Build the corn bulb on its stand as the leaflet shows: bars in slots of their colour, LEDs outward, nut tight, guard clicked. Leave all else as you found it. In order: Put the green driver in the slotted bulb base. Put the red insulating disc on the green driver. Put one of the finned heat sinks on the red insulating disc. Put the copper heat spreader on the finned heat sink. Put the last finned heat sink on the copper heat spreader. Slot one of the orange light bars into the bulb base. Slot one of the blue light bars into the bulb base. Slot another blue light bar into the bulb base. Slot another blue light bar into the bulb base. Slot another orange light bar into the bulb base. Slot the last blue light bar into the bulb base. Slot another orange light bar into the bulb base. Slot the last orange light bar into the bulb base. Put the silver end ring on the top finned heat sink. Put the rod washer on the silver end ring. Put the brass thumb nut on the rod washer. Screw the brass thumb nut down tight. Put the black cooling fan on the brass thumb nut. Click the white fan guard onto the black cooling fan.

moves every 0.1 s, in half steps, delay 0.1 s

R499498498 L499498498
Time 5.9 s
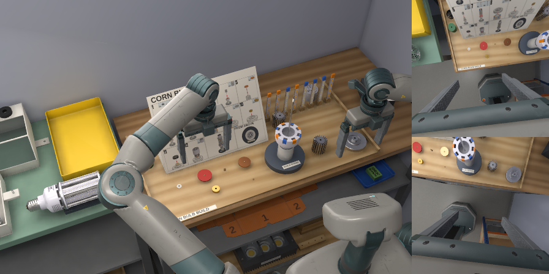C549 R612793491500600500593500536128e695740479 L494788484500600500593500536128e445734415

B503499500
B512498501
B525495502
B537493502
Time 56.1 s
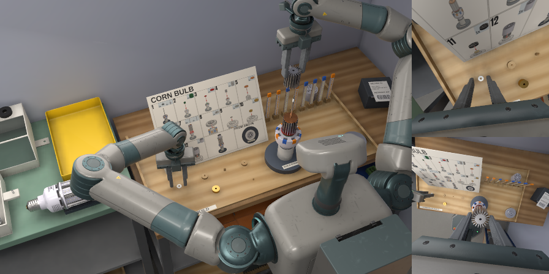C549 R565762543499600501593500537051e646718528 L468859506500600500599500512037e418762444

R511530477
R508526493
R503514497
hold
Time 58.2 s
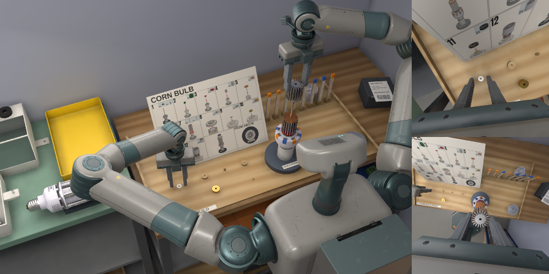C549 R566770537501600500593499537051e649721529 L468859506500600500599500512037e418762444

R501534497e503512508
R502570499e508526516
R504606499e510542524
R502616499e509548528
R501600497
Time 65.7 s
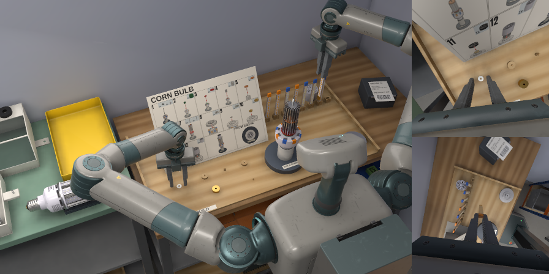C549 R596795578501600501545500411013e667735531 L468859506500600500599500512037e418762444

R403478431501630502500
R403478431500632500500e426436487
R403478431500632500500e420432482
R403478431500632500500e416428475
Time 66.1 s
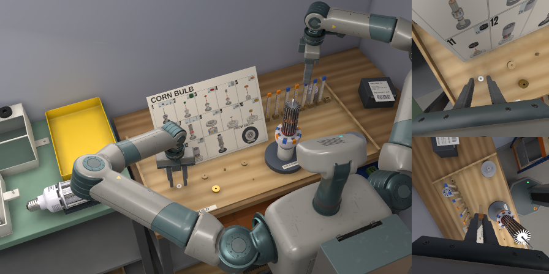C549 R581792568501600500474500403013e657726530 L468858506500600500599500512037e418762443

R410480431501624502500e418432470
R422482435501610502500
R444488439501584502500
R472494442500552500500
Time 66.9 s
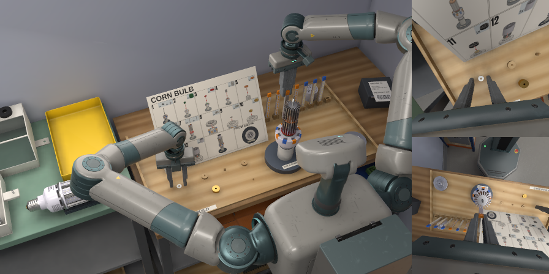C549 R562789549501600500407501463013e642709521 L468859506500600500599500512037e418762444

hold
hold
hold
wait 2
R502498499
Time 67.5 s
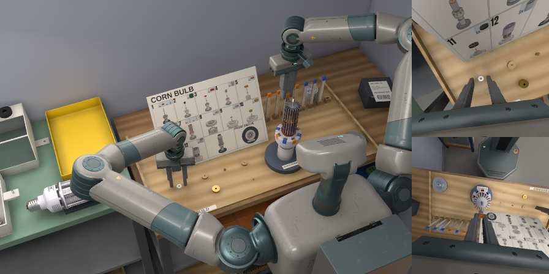C549 R562790548500600500407500463013e642710521 L468859506500600500599500512037e418762443

hold
R504500499
R504500499
hold
R502498499
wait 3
R501500497e501510510
R501502497e504518518
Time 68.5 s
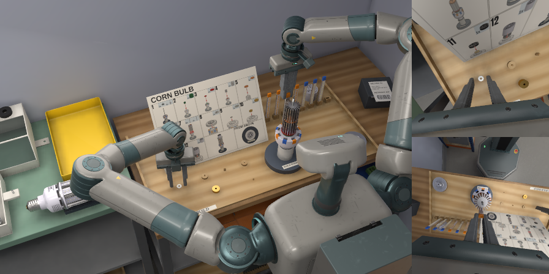C549 R562791548501600500407500463013e642710521 L468859506500600500599500512037e418762443

R503506497e505524522
R503508497
R504512499
R502512499
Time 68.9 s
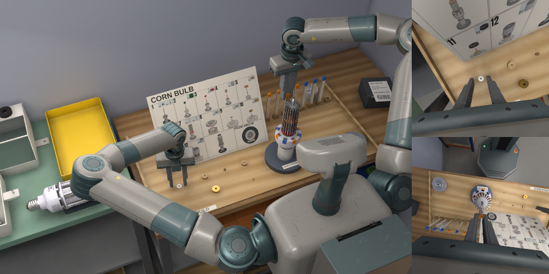C549 R562791548500600500407500463013e643712524 L468859506500600500599500512037e418762444

R501512497
R501512497
R501514497
R502514499
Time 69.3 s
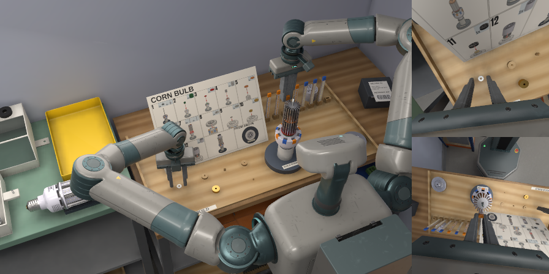C549 R562794548501600500407501463013e643713525 L468859506500600500599500512037e418762443

R502514499
R502510499
R501506497
hold
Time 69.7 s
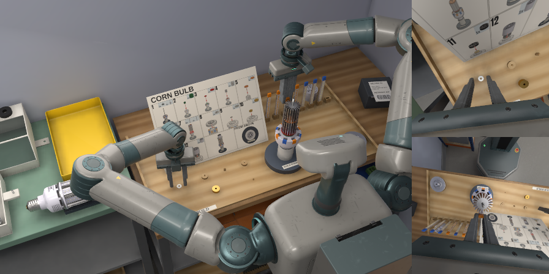C549 R562796548500600500407500463013e643714525 L468859506500600500599500512037e418762443

R501500497
hold
hold
R502500499500500500510
R502498499500500500507
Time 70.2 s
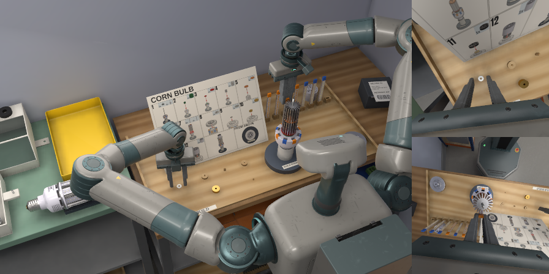C549 R562797548500600500407500463013e643715525 L468859506500600500599500512037e418762443

hold
R501498497
R501486502
R496458512
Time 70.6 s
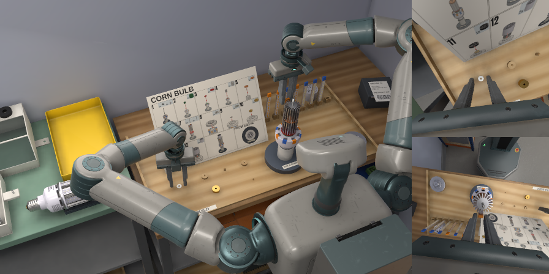C549 R562797548501600500407500463020e643715526 L468859506500600500599500512037e418762443

R494432527500492500500
R494420540501480502500
R505428553500454500500e491510509
R525448568500422500500e503528522
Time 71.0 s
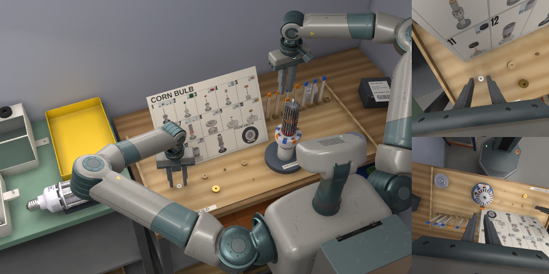C549 R561787553500600500409500458020e642714525 L468859506500600500599500512037e418762443

R547472579500396500500e520546534
R571498586500380500500e541564541
R587522589500372500500e555582545
R599540589501372502500e563592544
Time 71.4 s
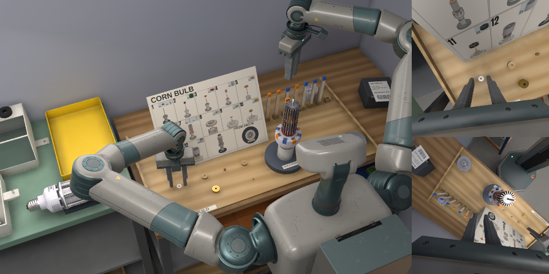C549 R568782565500600500446500416020e645719529 L468859506500600500599500512037e418762443

R605550587501374502503e566596539
R607554587500376500500e561594532
R606554585502378499503
R602552584502380499500
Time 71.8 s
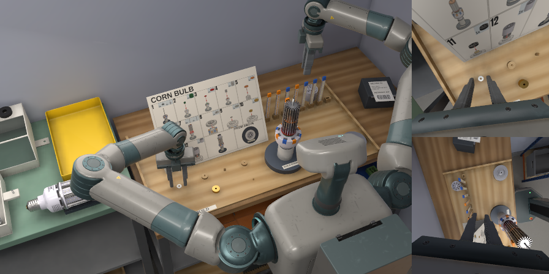C549 R585790580499600499514499401025e656734535 L468859506500600500599500512037e418762443

R597550582502380499500
R587548578502382499500
R580548575502380499500
R569550568502380499500
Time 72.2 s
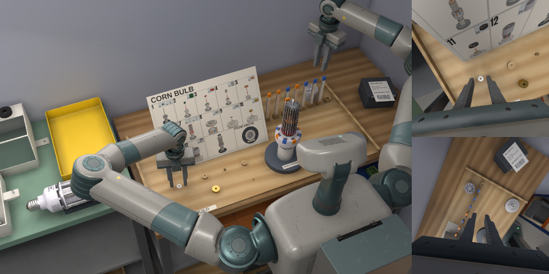C549 R600799594499600499572500431025e663746538 L468858506500600500599500512037e418762443

R558558559502376499503
R544568549502374499500
R528582535502378499500
R515592520502392499500
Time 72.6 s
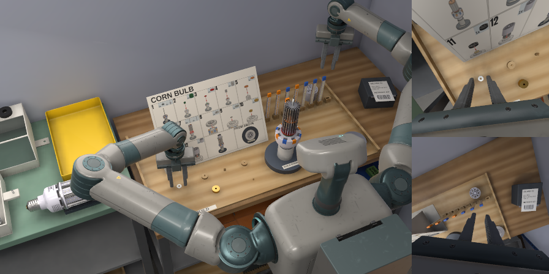C549 R609809604499600499600501493028e665754540 L468858506500600500599500512037e418762443

R507594508502422499500e505542509
R503588501502452499500e504536507
R499572498
R499554496500490500500
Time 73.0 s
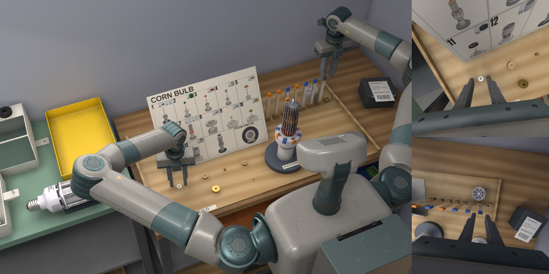C549 R611824606500600500594500535028e667762542 L468858506500600500599500512037e418762443

R499532496
hold
hold
hold
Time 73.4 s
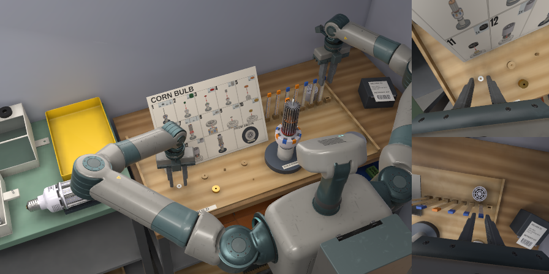C549 R611830606500600499593500538028e667765542 L468858506500600500599500512037e418762443

hold
hold
hold
R499496498
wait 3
R499498498500500500480
hold
hold
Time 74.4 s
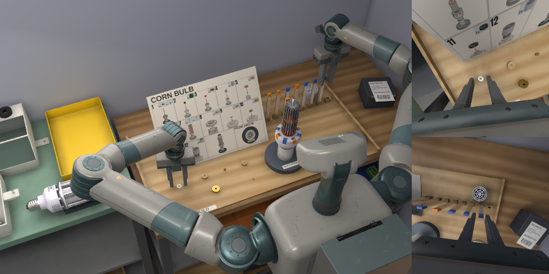C549 R610830606500600499593500537016e667765542 L468858506500600500599500512037e418762443

hold
R501492496
R501466496
R502436493500502500504
R506406481500506500500
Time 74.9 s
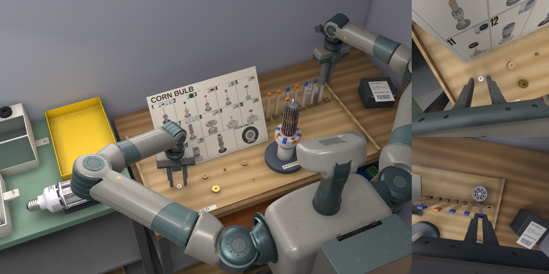C549 R610829606500600499593500538013e667765542 L468859506500600500599500512037e418762443

R508392461500514500500
R508378436500528500500
R498378418500544500500e527438468
R466398410500566500500e507434477
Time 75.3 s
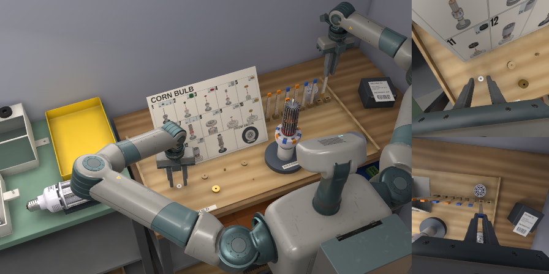C549 R611813601500600500595500531013e670758539 L468859506500600500599500512037e418762443

R427424408500586500500e483438487
R395448413498600501500e456446502
R379462416498608501500e438450510
R372468418498612501500e430450511
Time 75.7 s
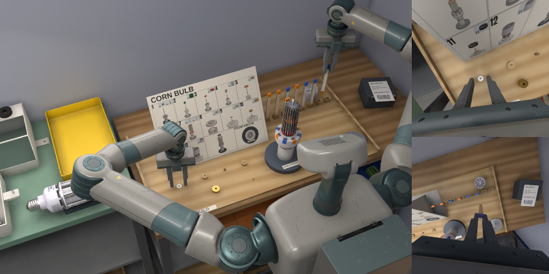C549 R603799587500600501599500489013e670748536 L468858506500600500599500512037e418762443

R369470417499614503500e422444507
R368470413501616502500
R363468413501618502500
R361468411501620502500
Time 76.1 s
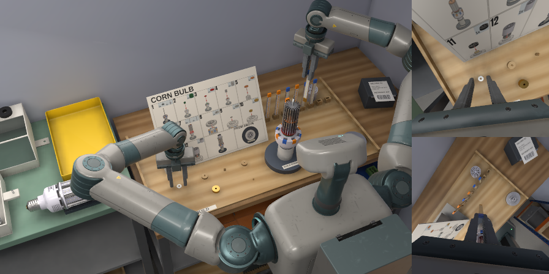C549 R582794574500600500574500433013e658739537 L468859506500600500599500512037e418762444

R361468411499622503500e389428489
R368470415499618503500e391428482
R389476421499606503500e403434475
R422486425501592502500
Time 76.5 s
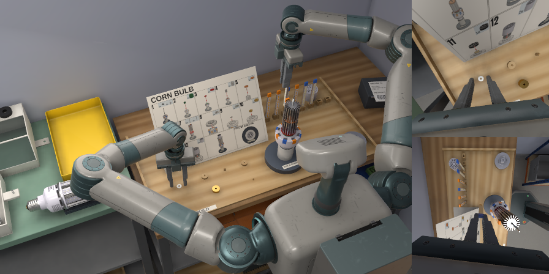C549 R560789560500600500516500401013e641727535 L468859506500600500599500511037e418762444

R466496423501580502500
R504502425501562502500
R534504436499540503500
R541508453498520501500
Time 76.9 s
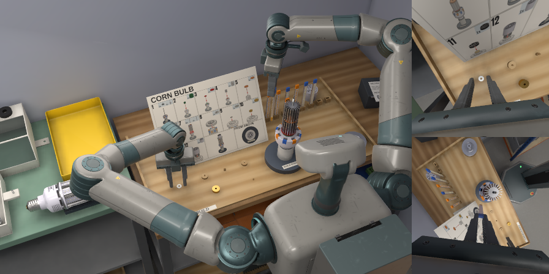C549 R550788548500600501469501405013e634719530 L468859506500600500599500511037e418762444

R531512473
R517514488
hold
hold
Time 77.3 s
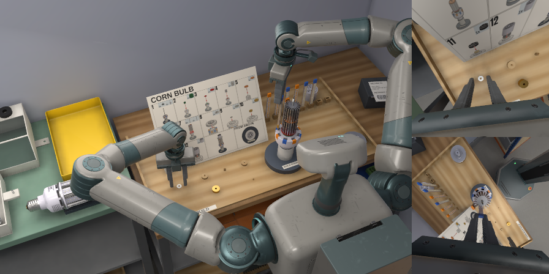C549 R555790542500600500460500408013e640718529 L468858506500600500599500512037e418762443

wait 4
R502500499
hold
hold
R504498499
R506500498
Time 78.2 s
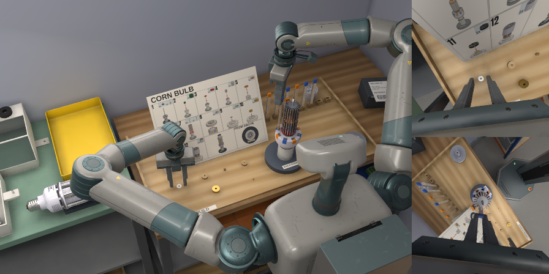C549 R555791542500600500461500408013e640718529 L468859506500600500599500512037e418762443

R508500499
R506504498
R504508499
R501510497
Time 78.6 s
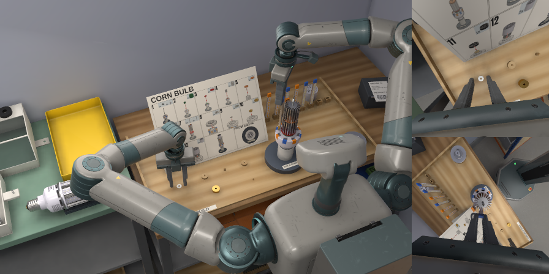C549 R556791542500600500461500408013e641718529 L468859506500600500599500512037e418762443

R502512499
R504512499
R504514499
R503514497
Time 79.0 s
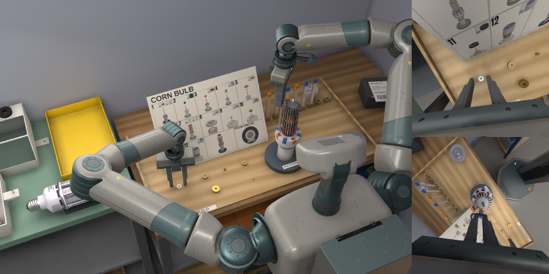C549 R556793542499600500461500408013e641719530 L468859506500600500599500512037e418762443

R501514497
R501514497
R502512499
R502508499
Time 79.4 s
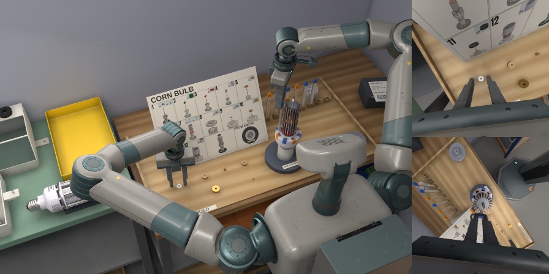C549 R556796542499600500461500408013e641720531 L468859506500600500599500512037e418762443

R504504499
hold
hold
hold
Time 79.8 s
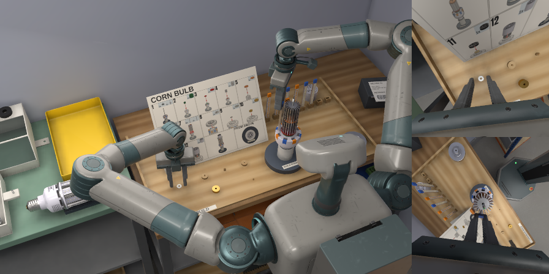C549 R556797542499600500461500408013e641721531 L468859506500600500599500512037e418762443

R501500497500500500510
R501500497500500500507e493496498
hold
hold
R498484501
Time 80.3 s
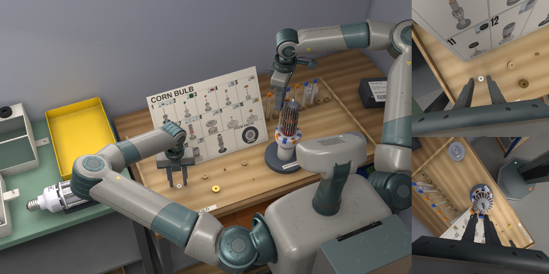C549 R556797542499600500460500408020e641720531 L468859506500600500599500512037e418762443

R487456506
R482432515500494500500
R480420523500482500500
R492430540500462500500
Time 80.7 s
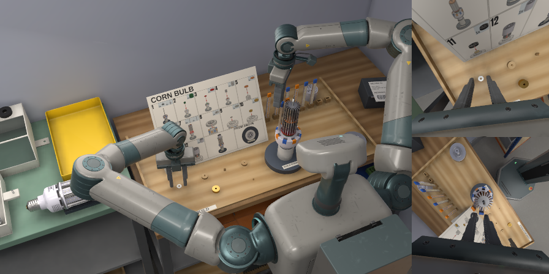C549 R555792543499600500461500408020e639719530 L468859506500600500599500512037e418762443

R515450563502434499500
R544476587502410499500e516544530
R574502608502394499500e539562535
R595522620500390500500e552572537
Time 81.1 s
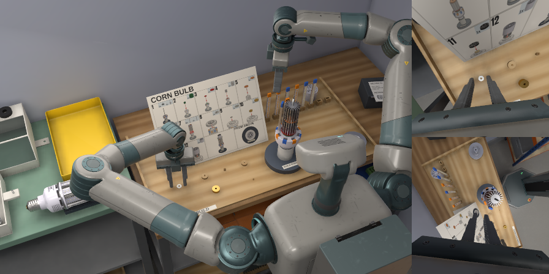C549 R555783552500600500490500400020e638721532 L468859506500600500599500512037e418762443

R607536625499392498500e558578535
R613542625499394498503e555578532
R614544622501396497500e551574525
R614546620502398499503e545568521
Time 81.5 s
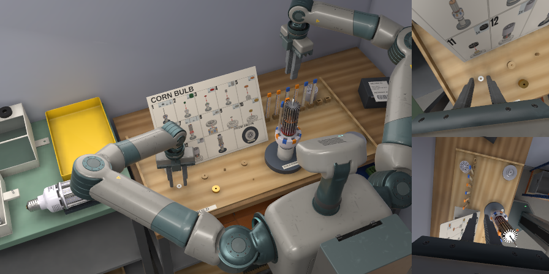C549 R571787572500600499549500413023e648733537 L468858506500600500599500512037e418762443

R610546615502396499500
R605552606502394499500
R596566592502388499500
R585582579502386499500
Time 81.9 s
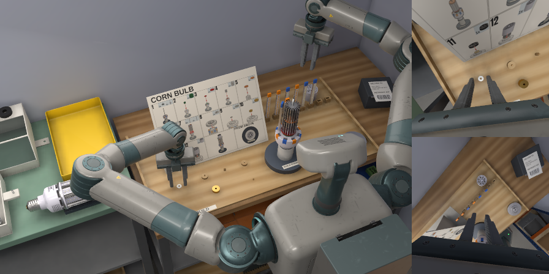C549 R588795591500600499589500454026e655744540 L468858506500600500599500512037e418762443

R565604556504388499500
R544622532504396499500e528566509
R525624511502420499500
R510612499502448499500
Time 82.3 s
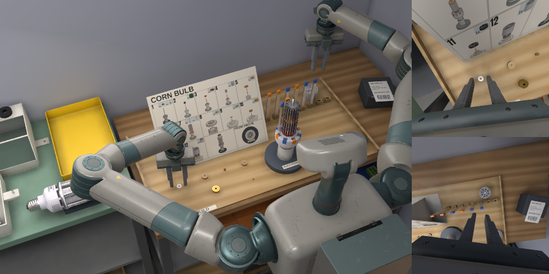C549 R600811602500600500599500514026e660755542 L468859506500600500599500512037e418762443

R503588495
R501566496
R499538496
hold
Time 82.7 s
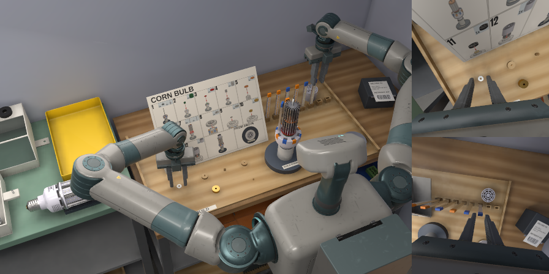C549 R602827602500600500593500536026e663762543 L468858506500600500599500512037e418762443

R499504498500500500500
hold
hold
hold
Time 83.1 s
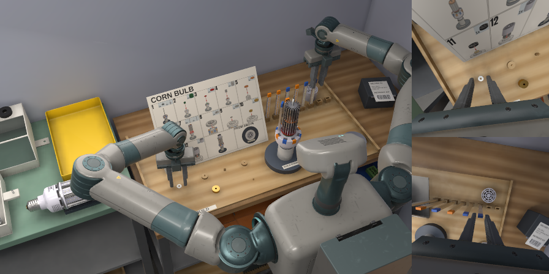C549 R602830602500600500593500536026e664764543 L468858506500600500599500512037e418762443

hold
hold
R499496496
hold
hold
hold
R499498498500500500482
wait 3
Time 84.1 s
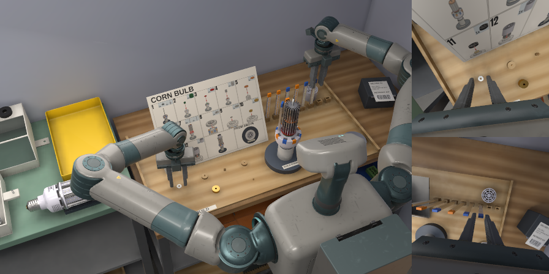C549 R601830602500600500593500536026e663763543 L468858506500600500599500512037e418762443

hold
hold
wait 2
R501494497
R501472497500500500504
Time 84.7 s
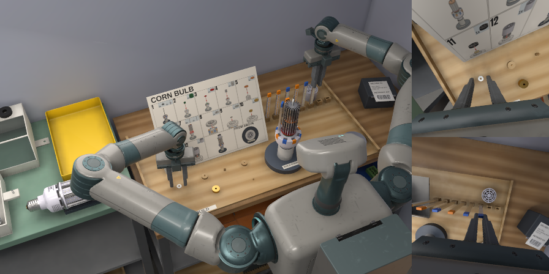C549 R601830602500600500593500536013e663764543 L468858506500600500599500512037e418762443

R501442496
R503412484500512500500
R508396466500526500500
R515382442500554500500e525442473
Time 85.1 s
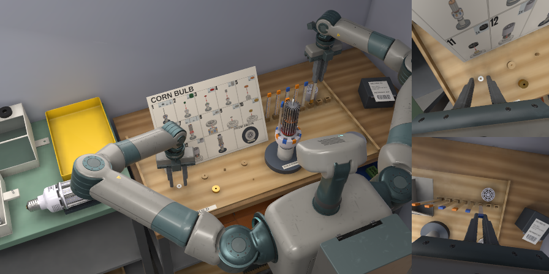C549 R601821601500600500594500534013e663761543 L468859506500600500599500512037e418762443

R515376423500580500500e529434467
R503394419500604500500e522428465
R487424424498620501500e508440474
R472454435498630501500e495454485
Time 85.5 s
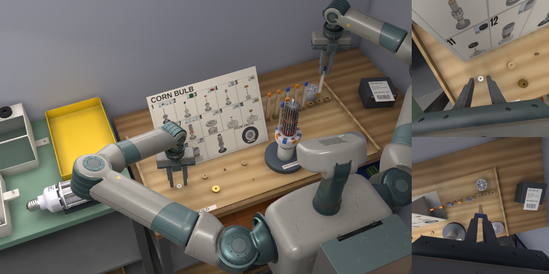C549 R603803590500600501599500490013e668751538 L468858506500600500599500512037e418762443

R463472445498634501500e489464491
R460480448498634501500e485466492
R460480448500634500500e482462491
R461480448500634500500e482462491
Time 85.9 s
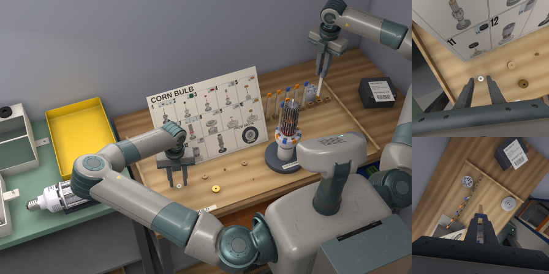C549 R597798581500600500566500425013e668743535 L468859506500600500599500512037e418762444

R460480448500636500500e482462489
R460480448501636502500e479458488
R460482450501636502500e478458486
R460480448501636502500e476454485
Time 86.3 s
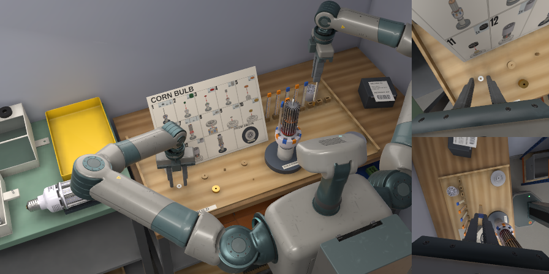C549 R591795573500600500497500400013e666737533 L468859506500600500599500512037e418762444

R460480448500638500500e473452484
R459480446500640500500e468448481
R459480446500642500500e467444477
R459480446500642500500e464440474
